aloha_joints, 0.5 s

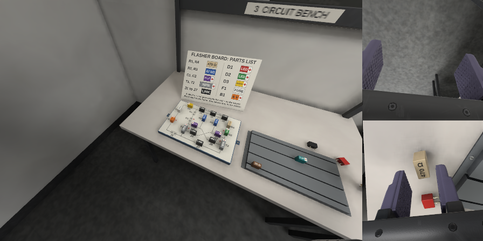R joints 82 138 -98 93 95 -76 -22, -18 -757 57, 0 0 -100, 40 92 0, 34. L joints 115 62 -100 86 101 -103 64, 526 452 264, 0 0 -100, 64 -77 0, 94. Torso joints 237. Base. Head -25 52. Camera 228 -32 560, 56 -26 -79, -42 -91 0
[2.016, 1.087, -1.749, 1.501, 1.759, -1.798, 1.112, 1.00, 1.437, 2.406, -1.718, 1.626, 1.659, -1.334, -0.390, 0.36, 0.237, 0.000, 0.000, 0.000, -0.435, 0.906]

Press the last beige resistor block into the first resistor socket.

[2.016, 1.087, -1.750, 1.500, 1.758, -1.799, 1.111, 1.00, 1.459, 2.397, -1.758, 1.617, 1.642, -1.301, -0.415, 0.30, 0.237, 0.000, 0.000, 0.000, -0.435, 0.906]
